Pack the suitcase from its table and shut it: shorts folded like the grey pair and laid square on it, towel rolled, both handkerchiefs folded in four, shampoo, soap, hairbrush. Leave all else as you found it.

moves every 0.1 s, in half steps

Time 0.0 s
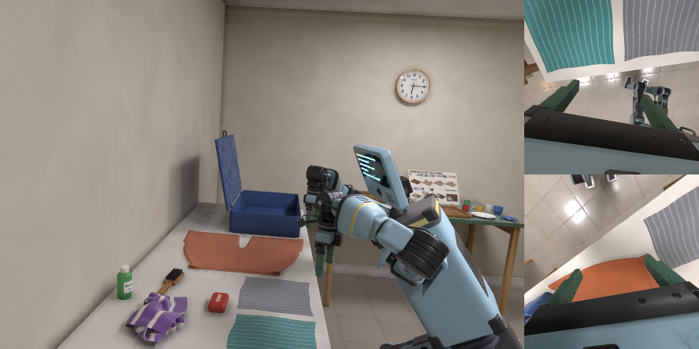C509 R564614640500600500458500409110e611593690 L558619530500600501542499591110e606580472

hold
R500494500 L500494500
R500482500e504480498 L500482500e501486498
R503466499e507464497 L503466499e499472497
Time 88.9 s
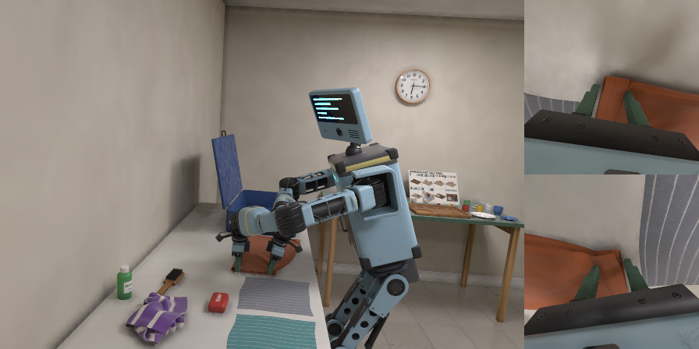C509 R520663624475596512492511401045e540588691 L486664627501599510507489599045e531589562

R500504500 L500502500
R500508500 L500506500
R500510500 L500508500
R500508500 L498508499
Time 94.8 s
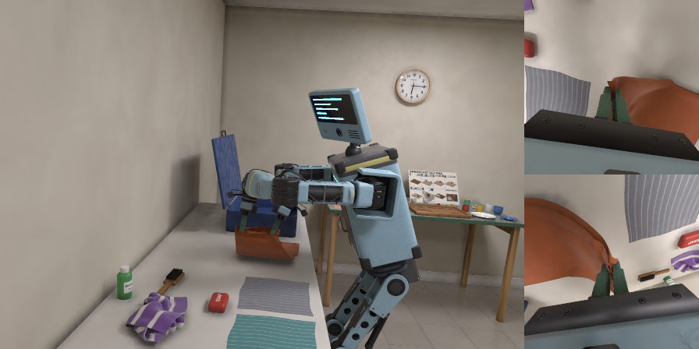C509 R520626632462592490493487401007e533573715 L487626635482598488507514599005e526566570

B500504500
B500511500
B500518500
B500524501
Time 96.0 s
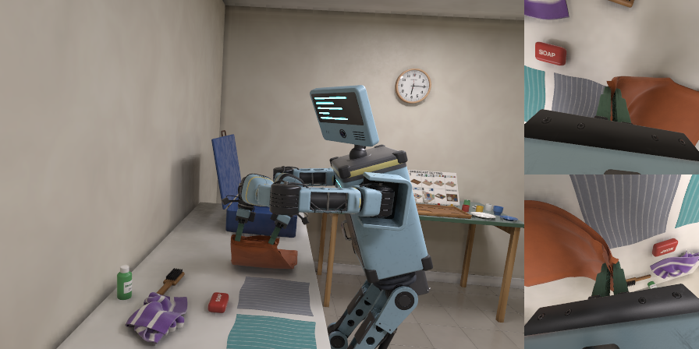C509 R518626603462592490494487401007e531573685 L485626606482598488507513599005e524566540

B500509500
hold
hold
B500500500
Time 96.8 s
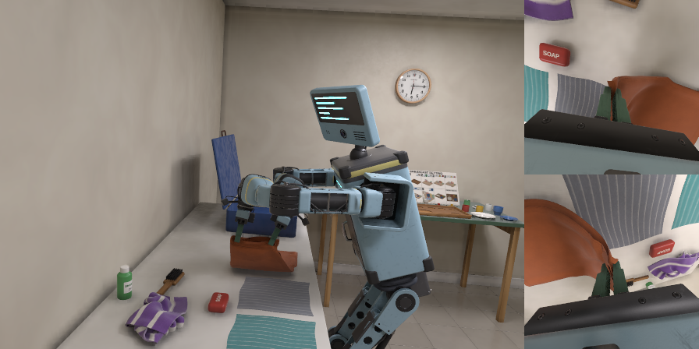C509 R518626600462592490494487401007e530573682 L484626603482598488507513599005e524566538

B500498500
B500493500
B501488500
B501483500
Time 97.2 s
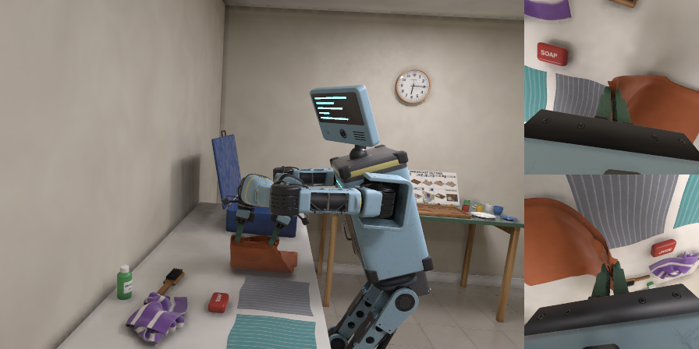C509 R518626602462592490494487401007e531573685 L484626605482598488507513599005e524566540

B501479500
B501475500
B501472500
B501470500
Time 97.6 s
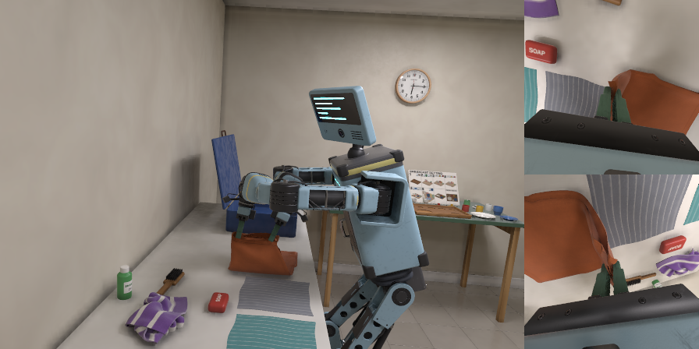C509 R518626613462592490494487401007e531573696 L485626616482598488507513599005e524566551

B502467500
B502465500
B502463500
B501463500
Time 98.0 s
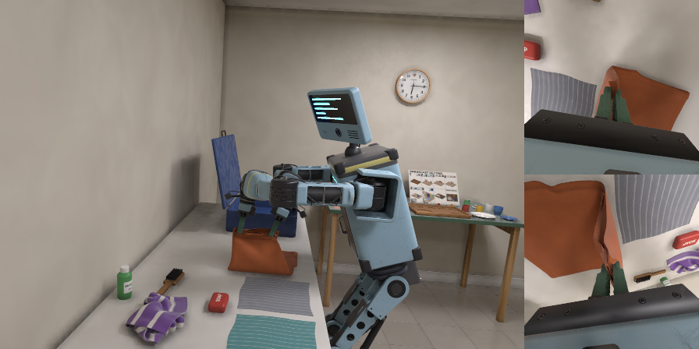C509 R518626629462592490494486401007e531573711 L485626631482598488507514599005e524566566

B501463500
B502464500
B502466500
B502467500
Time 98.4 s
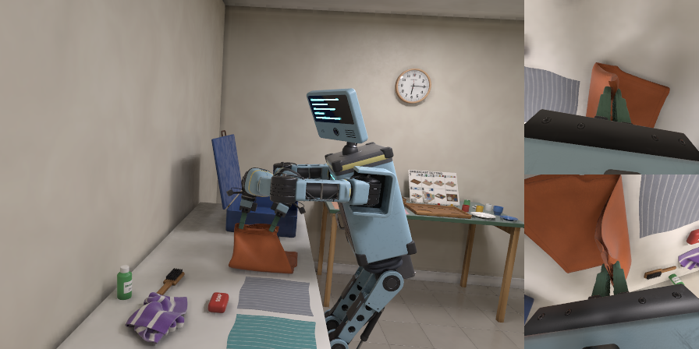C509 R519626645462592490494486401007e532573727 L486626647482598488507514599005e525566582

B501469500
B501472500
B501476500
B501480500
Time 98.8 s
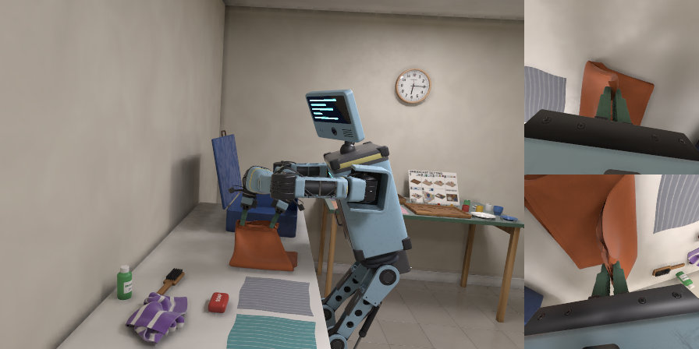C509 R519626657462592490494486401007e532573739 L486626660482598488507514599005e525566595

B501484500
B501488500
B500493500
hold
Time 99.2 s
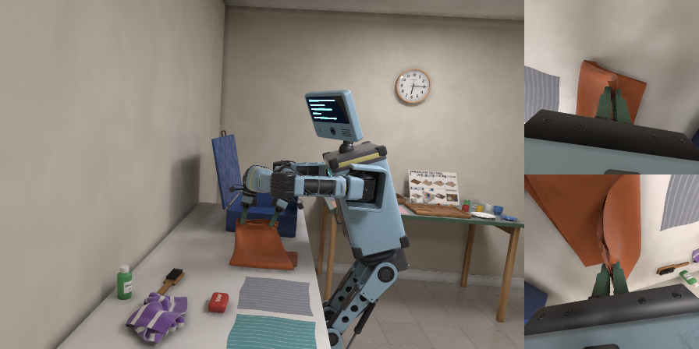C509 R519626663462592490494486401007e532573745 L486626665482598488507514599005e525566600

hold
hold
hold
hold
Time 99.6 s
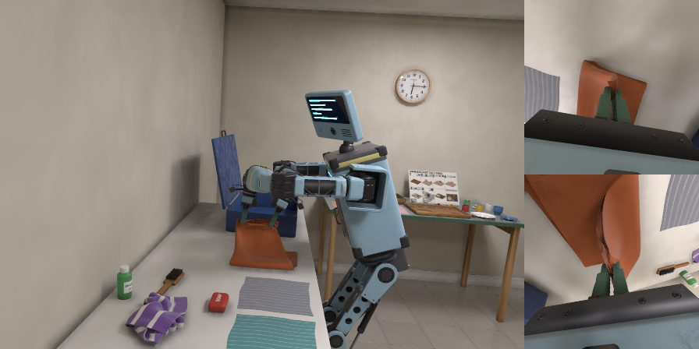C509 R519626662462592490494486401007e532573745 L486626665482598488507513599005e525566600

hold
hold
hold
hold
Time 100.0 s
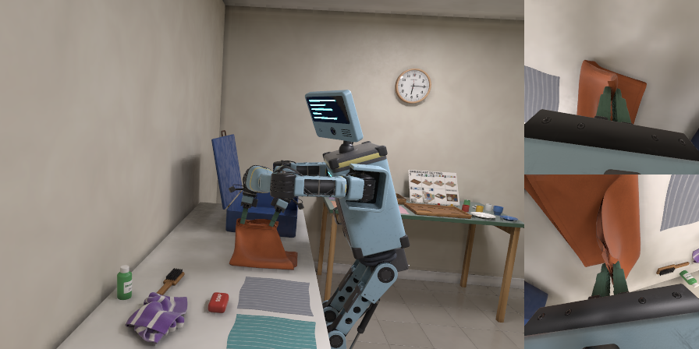C509 R520626662462592490494486401007e532573745 L486626665482598488507513599005e525566600

hold
R501506506 L501506506499500502500
R501514513496500502500 L501514513496500502500
R503524521493502503500 L501524520493502503500
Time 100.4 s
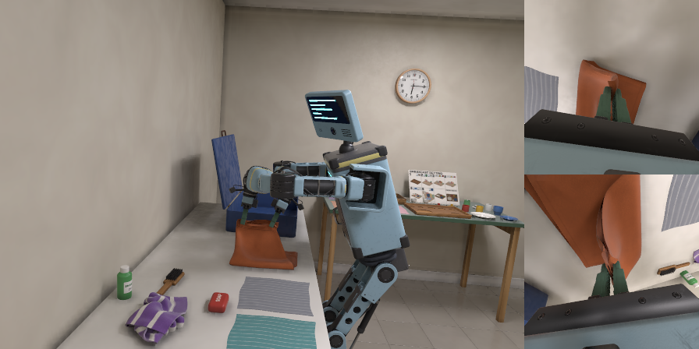C509 R520627664461592489494485401007e532574746 L486627667481597487507515599005e525567602

R503528528492502504500 L501530527492502504500
R503532531492500504500 L503532528491502506500
R503532531491502503500 L503532528491502506500
R503530531491502503500 L502532530491500506500
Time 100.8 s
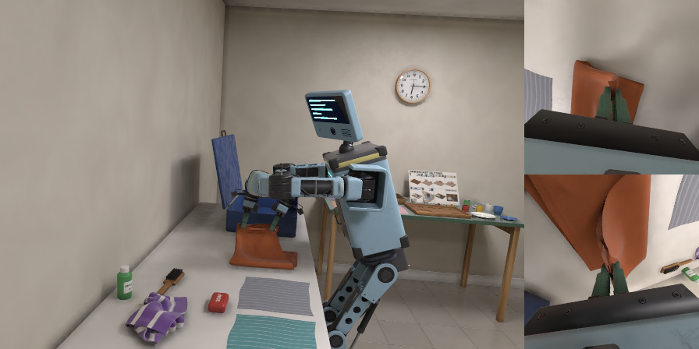C509 R520634670459590484493479402007e533579755 L487634673478596481508521598005e524570610

R503530531492502504500 L502530530491500506500
R503530531491502506500 L502530530491502506500
R503530531491500503500 L502530530491502506500
R503528531491500503500 L500528532491502506500
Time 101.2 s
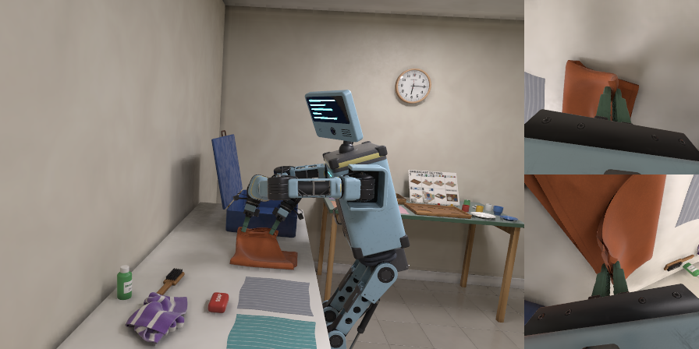C509 R521641677456587479493473404007e536584765 L487641679474593475507527596005e523574620

R502528533492502504500 L500528532492502504500
R504526534493500503500 L502528533493500503500e504510548
R505526532494500501500 L502528533493500503500
R504528534494500501500 L502528533494502501500
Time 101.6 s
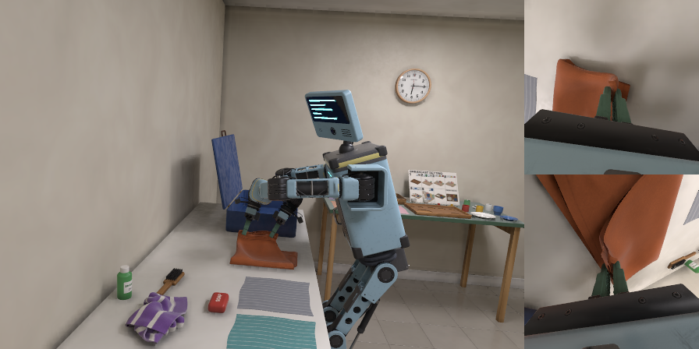C509 R521647684454585474493468406007e539588774 L488647686472591470507533594005e524577631

R504528534493500500500 L502528533494502501500
R504526534 L500526532494500501500
R504524537494500501500 L501526534494500501500
R504526537493500500500 L501526534493500503500
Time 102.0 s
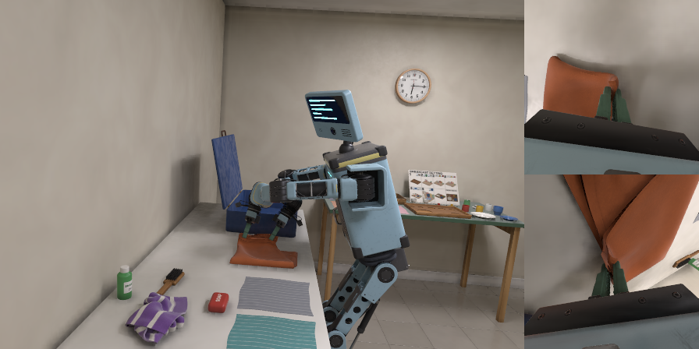C509 R522653691453584471493464407007e544591783 L488653694472590467507537593005e527581641

R504526537493500500500 L503526536493500503500
R504524537494500501500 L501524534494500501500
R504524537494500501500 L502524533494502501500
R504518529496500499500 L501520527494502501500
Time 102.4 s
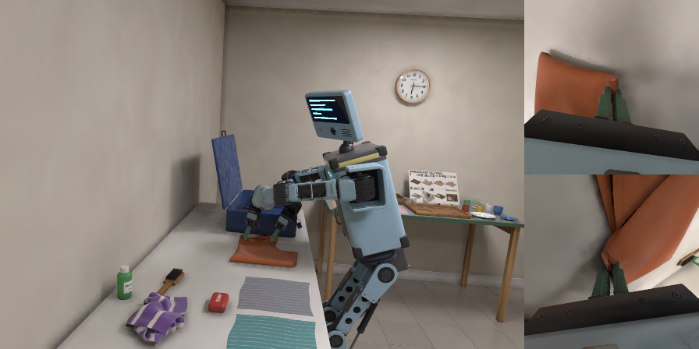C509 R522658699453582467493459409007e551594792 L489658701471588463507541591005e532586653

R504514522 L501514520
R502506511497500501500 L499506509499500502500
R501502503
L498502499
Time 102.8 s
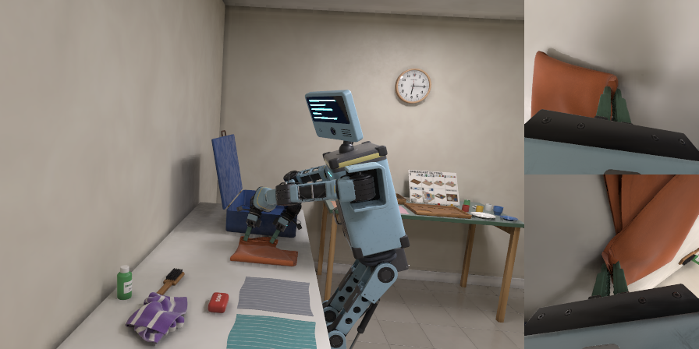C509 R523660702453581465494457410007e553595795 L489660704471588461507542590005e534588658

hold
R502500501501500498533 L498500499500500500535
R500502500506500499500 L498502499504500501500
R499502502510502499500 L498504499510500499500
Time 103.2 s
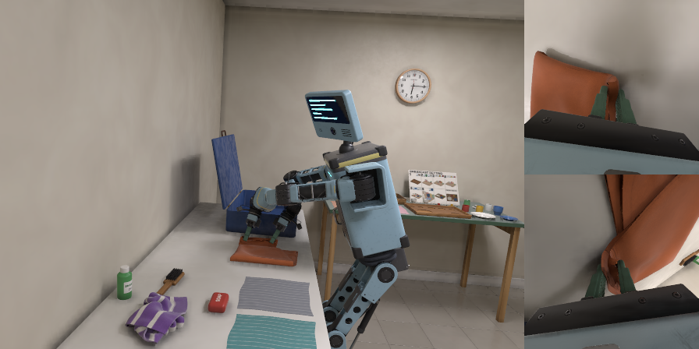C509 R523660702454582466493459409029e553594795 L489660704471588463507541591024e534588657

R498504499512502501500 L498504499511500498500
R498504499510500499500 L500502500510500499500
R499502502507500500500 L500502500
R500500500503500499500 L500500500503500499500
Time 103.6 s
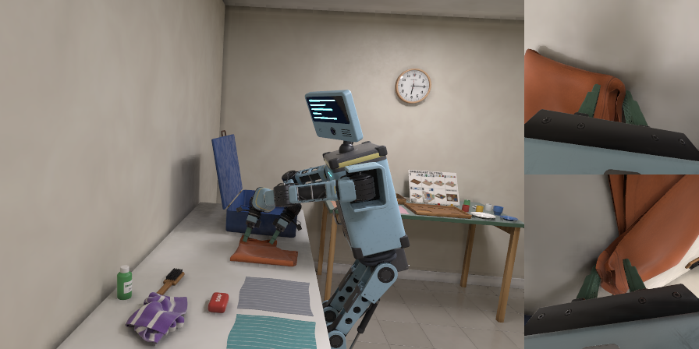C509 R522661702453584473493466406040e550594791 L489661704472591469507535594040e532588653

hold
hold
hold
R501500510506500499500 L501500510504500501500
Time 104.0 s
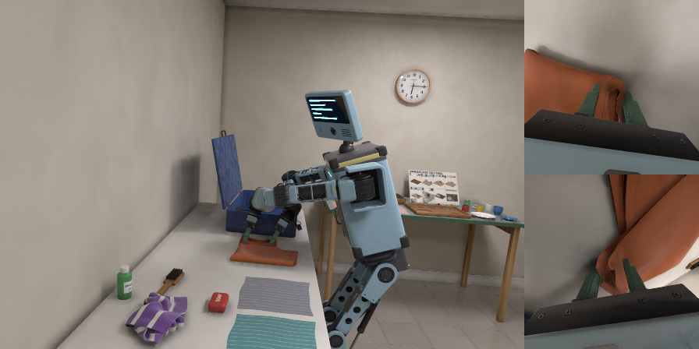C509 R523661702454584473493466406040e550594791 L489661704472591469507534594040e532588652

R501500520510500499500 L501502520510500499500e499494502
R503500528516500498500 L503502528516500498500
R502502533520500499500 L503500531520500499500
R502500530523500498500e486478488 L502500530523500498500
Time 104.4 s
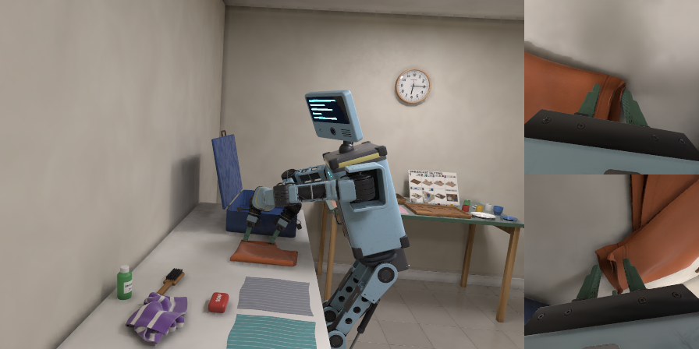C509 R523661708454587482493476403040e549591791 L490661710473594479507523597040e531587652

R502500526523500498500 L501500527523500498500
R500498522523500498500 L502500523523500498500
R502500518521500497500 L502500518522500500500
R502494511518500498500 L501494513519500501500
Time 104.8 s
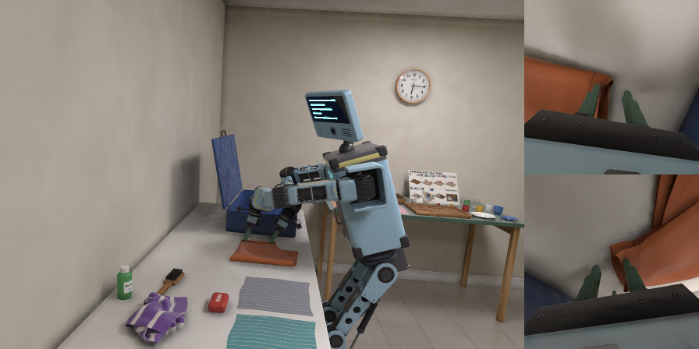C509 R523661713456590497493493401040e546588788 L490661715473596495508507599040e530588647

R504486505514500497500 L500486507516500498500
R506462499508500496500 L500464500
R510440492503500495500 L499438497
R513434487501502496500 L499432494
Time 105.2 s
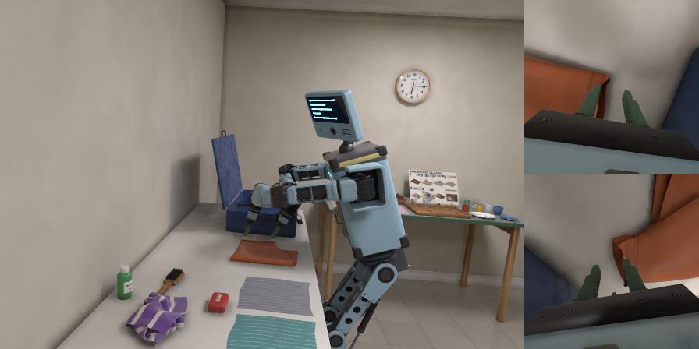C509 R525653713458591503493500400040e543583785 L490653715474597502508500600040e527585641

R516438487499500494500 L499436490499500497500e488462485
R516444484498500492500 L499446483499500494500e489464481
R518450481499500490500 L499450480500500493500
R521454476499500490500 L501454474500500493500
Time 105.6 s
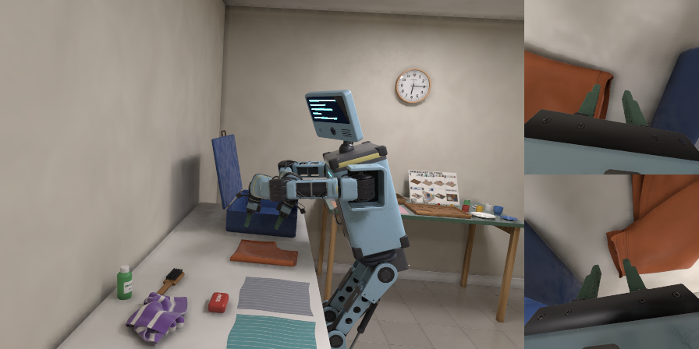C509 R529641710463593503493500400040e541577784 L490641712477597502508500600040e525578637

R521454473499500490500 L499454466500500493500
R521458468499500490500 L499458458500500493500
R522460464499502490500 L498460453499500494500
R527462460499502490500 L498462448499500494500
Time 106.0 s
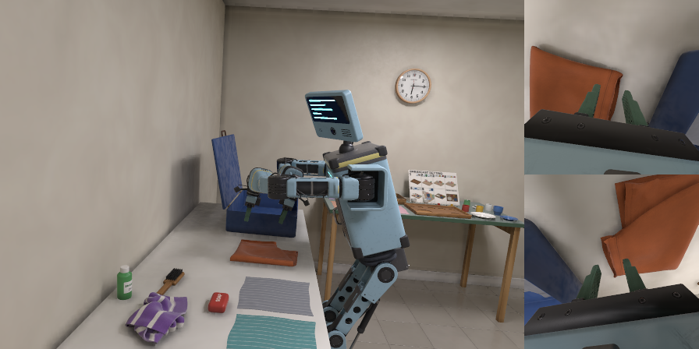C509 R534631703470595502492500400040e538572777 L490631703482598502508500600040e523574628

R528464458498500492500 L499464444498500492500
R528466454498500492500 L497464436498500492500e498478446
R531468451499500490500 L499468430500500493500e501478438
R533472447499500490500 L498472424500500493500e504484433
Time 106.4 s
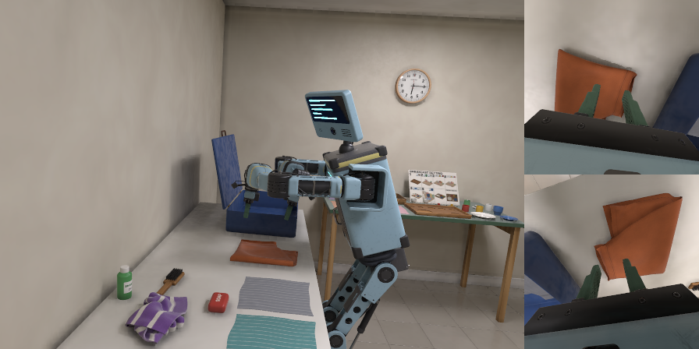C509 R540624693477597502492500400040e535569767 L489624690487599501508500600040e523569616

R534476446499500490500e488484442 L496476423500500493500e507490435
R528482454500500493500 L497484436499500494500e508492445
R519488467499500494500 L498488453
R510496485 L501496477499500497500
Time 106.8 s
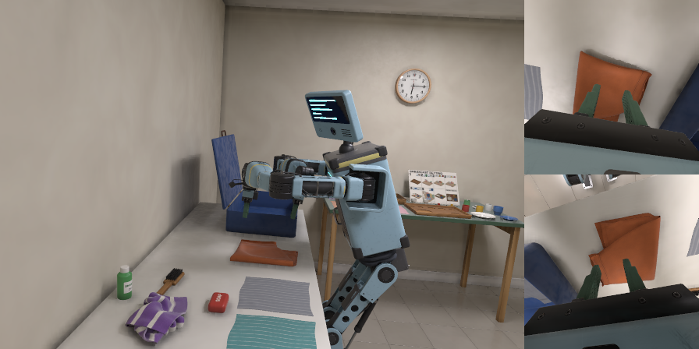C509 R546620683482598502492500400040e532567756 L489620675491600501508500600040e525567604

L499496494
R500500500
L500502500
hold
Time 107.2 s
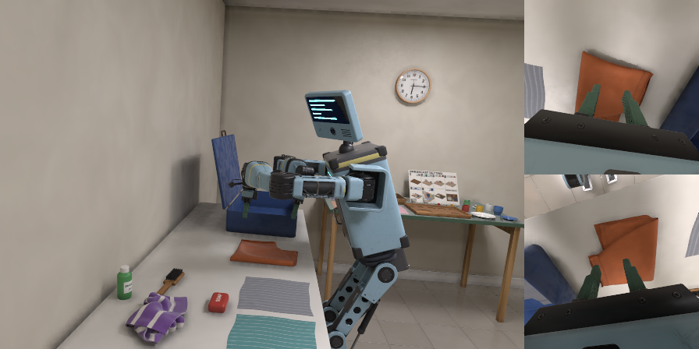C509 R546619683483598501492500400040e532567755 L489619675491600501508500600040e525567603

B499504500
B496512500
B494519499
L502498494500500500500 B492525499
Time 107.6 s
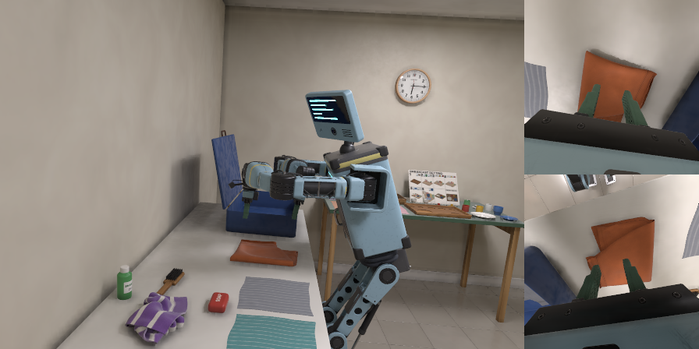C509 R547619679483598501492500400040e534567751 L490620671491600501508500600040e526567598

B490530499
L500500500 B490532499
B490531499
B491527499
